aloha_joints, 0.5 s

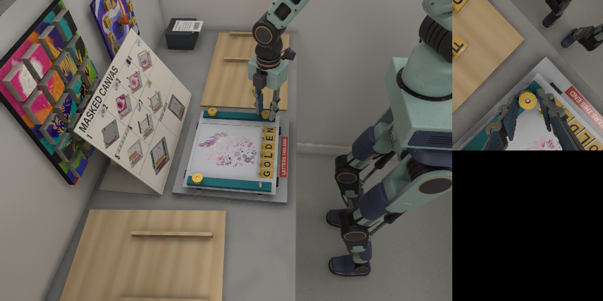R joints -23 34 -27 120 27 33 96, 445 5 75, 0 0 -100, -87 49 1, 34. Torso joints 426. Base. Camera 429 731 799, 13 -61 -78, -99 -13 -6
[-0.403, 0.587, -0.463, 2.088, 0.477, 0.574, 1.683, 0.25, 0.426, 0.000, 0.000, 0.000]

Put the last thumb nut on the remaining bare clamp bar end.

[-0.395, 0.544, -0.479, 2.083, 0.429, 0.615, 1.637, 0.28, 0.426, 0.000, 0.000, 0.000]
